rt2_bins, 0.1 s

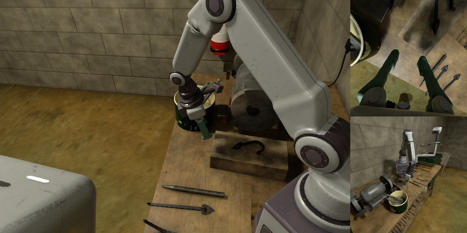R 375 11 129, -12 -26 -96, -90 43 0, 46. Camera -63 363 698, 64 -37 -68, -55 -83 -6

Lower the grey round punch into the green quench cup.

0 110 136 124 135 123 119 148
